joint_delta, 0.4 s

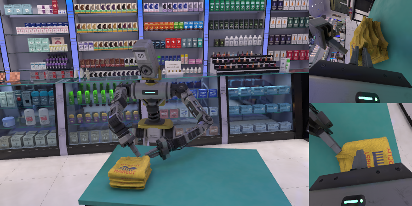R joints 83 -9 -60 8 91 -72 -84, 645 24 133, 12 57 -81, 99 1 15, 0. L joints 42 36 -56 82 120 -26 -161, 570 60 90, 49 -84 -24, -12 21 -97, 12. Torso joints 409. Base. Camera 1729 302 679, -96 -16 -24, -16 99 -3

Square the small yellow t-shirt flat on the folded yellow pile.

R501499500497500499499501 L499493501492499499496488 B500500500
